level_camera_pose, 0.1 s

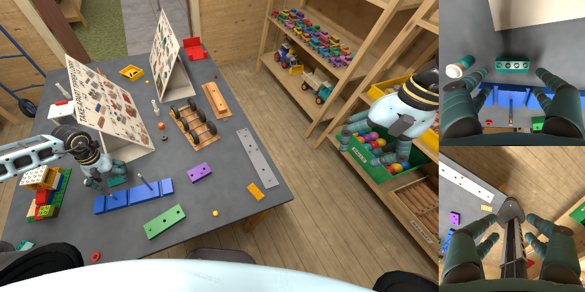R 312 336 218, -5 100 -6, 80 0 -60, 46, tips 19 -31 131, 19 31 131, -19 31 131, -19 -31 131. L -387 615 267, 3 100 -9, 93 0 37, 76, tips 19 46 131, 19 -46 132, -19 -45 131, -19 45 132. Base. Head 4 56. Camera 1463, 0 83 56, 100 0 0
R578584304495600494580500440046t500500500i500500500m500500500r500500500 L403654317503600491593500537076t500500500i500500500m500500500r500500500 B500500500 E500500

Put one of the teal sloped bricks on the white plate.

Rr500500499 L403659317503600492593500537076
